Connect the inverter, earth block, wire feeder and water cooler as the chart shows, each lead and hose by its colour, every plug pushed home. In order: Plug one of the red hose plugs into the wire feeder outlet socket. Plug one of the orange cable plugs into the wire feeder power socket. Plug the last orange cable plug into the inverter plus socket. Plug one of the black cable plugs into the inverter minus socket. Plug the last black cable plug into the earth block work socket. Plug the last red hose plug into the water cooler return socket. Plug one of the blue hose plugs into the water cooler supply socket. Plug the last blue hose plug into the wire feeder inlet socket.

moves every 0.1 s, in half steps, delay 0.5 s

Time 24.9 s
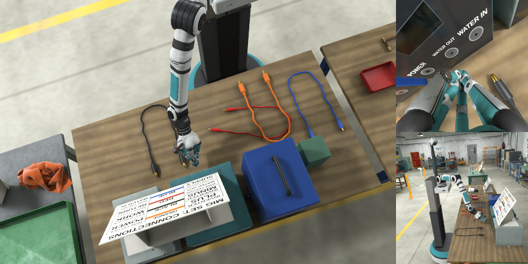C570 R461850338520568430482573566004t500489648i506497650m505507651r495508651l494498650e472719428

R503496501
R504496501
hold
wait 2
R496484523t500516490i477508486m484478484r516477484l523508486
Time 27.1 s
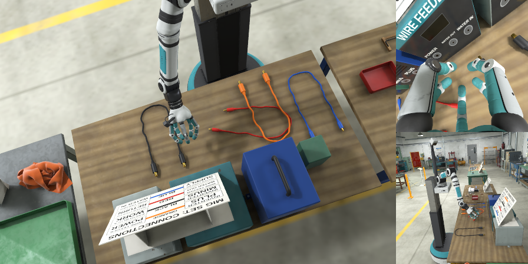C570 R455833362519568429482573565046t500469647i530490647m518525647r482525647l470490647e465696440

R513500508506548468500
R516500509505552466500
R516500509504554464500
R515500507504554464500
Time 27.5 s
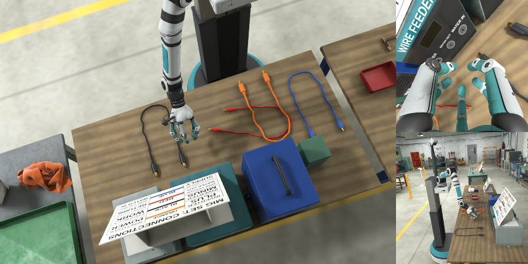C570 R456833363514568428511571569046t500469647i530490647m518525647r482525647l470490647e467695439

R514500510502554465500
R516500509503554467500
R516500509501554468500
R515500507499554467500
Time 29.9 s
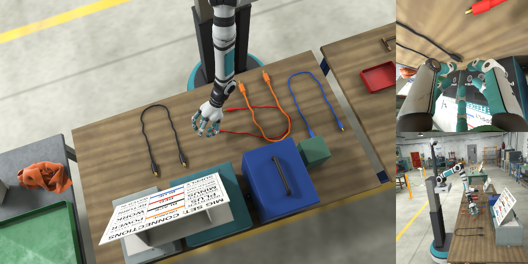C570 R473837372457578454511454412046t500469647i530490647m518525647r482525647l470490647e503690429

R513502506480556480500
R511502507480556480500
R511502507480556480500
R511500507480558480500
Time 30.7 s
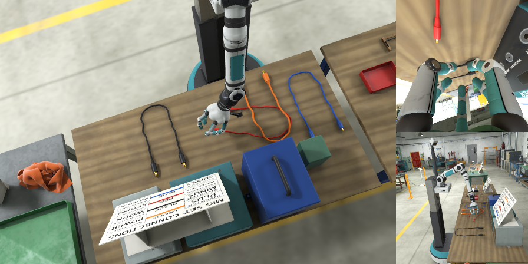C570 R478838374451582471430443456046t500469647i530490647m518525647r482525647l470490647e510691428

R508502505481558481500
R508504505481558483500
R509504507481558483500
R509504507481558483500
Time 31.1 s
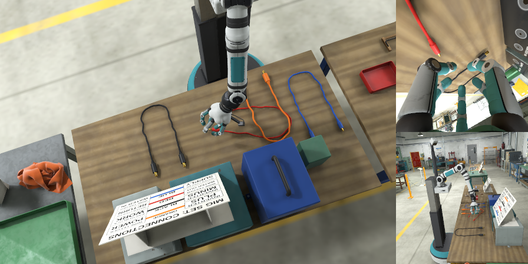C570 R481839376453586479413452500046t500469647i530490647m518525647r482525647l470490647e511691428

R508502505483558483500
R506504506484560485500
R506506506484560485500
R506506506484560485500
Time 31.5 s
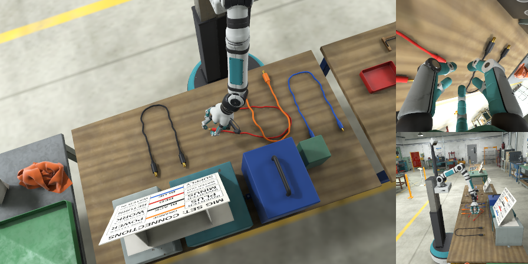C570 R483840377457589487417466545046t500469647i530490647m518525647r482525647l470490647e511691427

R506504504486560484500
R506506506486560486500
R506506506486560486500
R506506504489560487500
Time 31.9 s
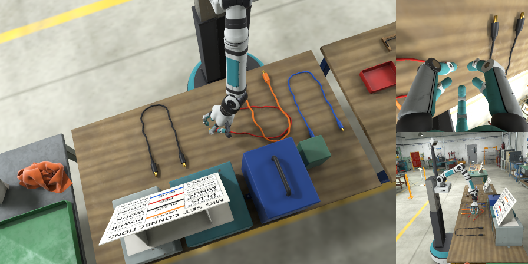C570 R485842378464593494443483580046t500469647i530490647m518525647r482525647l470490647e509692427

R504506505489558487500
R504508505490552489500
R504506505492546490500
R504504505495542491500
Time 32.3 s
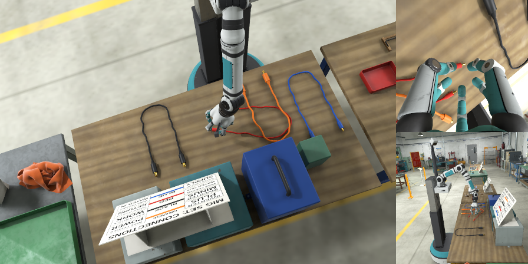C570 R487843379472596498484497599046t500469647i530490647m518525647r482525647l470490647e507692427

R504504505495536493500
R509514507496526495500
R513520508496518495500
R511514507499510496500
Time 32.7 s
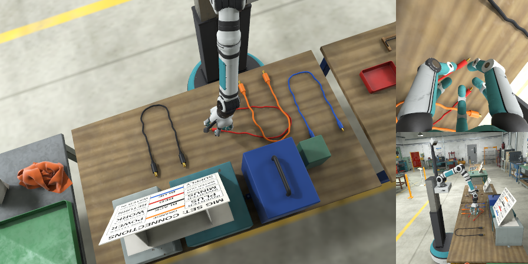C570 R488845380480598501524504597046t500469647i530490647m518525647r482525647l470490647e505693427

hold
hold
hold
hold
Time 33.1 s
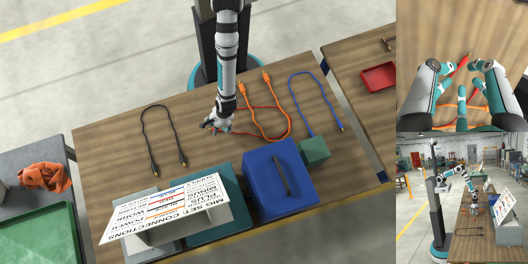C570 R490848381485599502545505589046t500469647i530490647m518525647r482525647l470490647e504695426

hold
R499500503
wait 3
R491516503
R482536504
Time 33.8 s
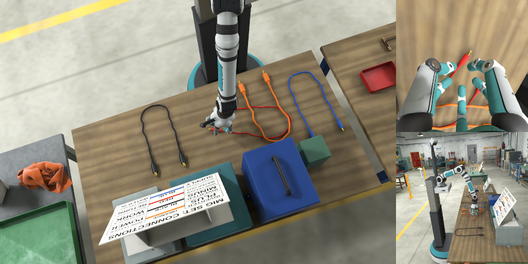C570 R491849381486599502546505589046t500469647i530490647m518525647r482525647l470490647e504696426

R479548506501500502500
R479550506
R485546505498502501500
R491540503
R497530503500500500500
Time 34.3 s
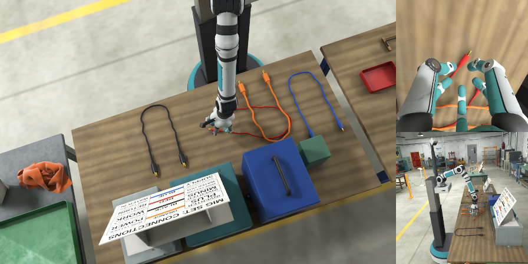C570 R490852381486599502546504589046t500469647i530490647m518525647r482525647l470490647e503699424

R498522501
R501516502
R501510502
hold
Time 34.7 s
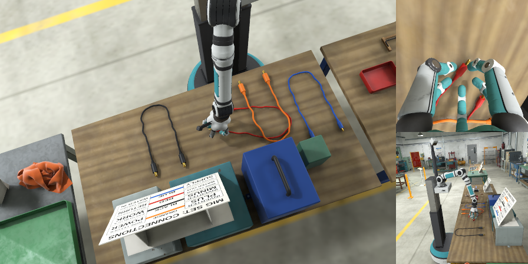C570 R486862382485599502547505588046t500469647i530490647m518525647r482525647l470490647e500708422

hold
Rt500503500i497501500m498497500r501498500l502501500
Rt500505500i495502500m497495500r503496500l504502500
Rt500505500l504502500
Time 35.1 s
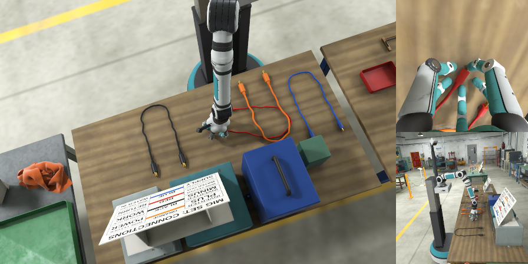C570 R485867382485599503546505588046t500469647i530490647m518525647r482525647l471490647e500711421

R499504503t500505500i495502500m497495500r502496501l504502501
Rt500502499i497501499m499499499r501499500l502501500
Rt500504499i495502498m496496498r502497499l504501499
R499504504r502497498l503501498
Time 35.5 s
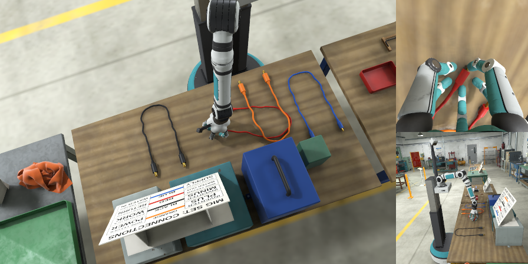C570 R486867382485599502546505588043t500471647i529490647m518524647r483524646l472491646e500712421

Rt500503499i495502498m497496498r502497498l503501498
Ri496501499l502501499
hold
Rr501498500
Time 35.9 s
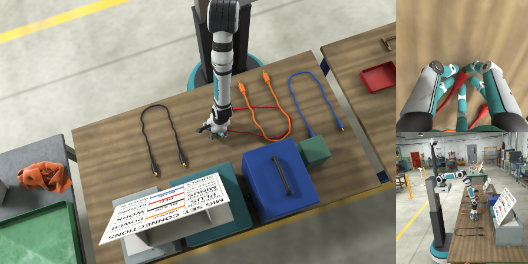C570 R486867382485599502546505588033t500476646i525492647m515520647r486520646l476492646e500712421

hold
R501500504502500506500
R503498503505500519500
R505496502506500534500
